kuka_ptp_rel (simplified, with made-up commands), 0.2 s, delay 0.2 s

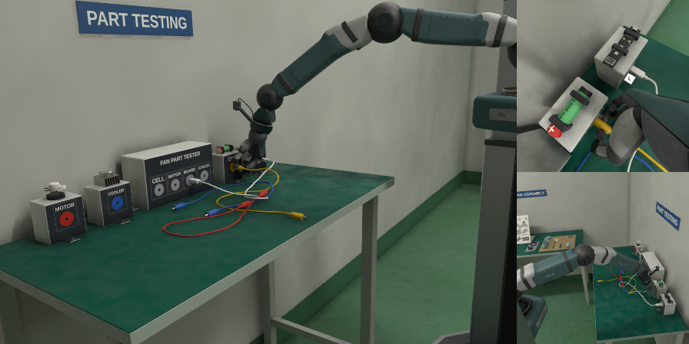R joints 63 71 55 34 113, 423 -649 834, 71 -17 -68, -70 -26 -67, 7, tips 16 31 106, 19 60 107, 6 45 64. Torso joints 671. Base. Camera 1273 356 1148, -66 -71 -24, -72 69 -3

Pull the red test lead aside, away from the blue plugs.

GRIP(12.2)
SET_thumb({thumb_x 0.6, thumb_y 2.9, thumb_z 0.9})
SET_middle({middle_x 0.0, middle_y 0.1, middle_z 1.2})
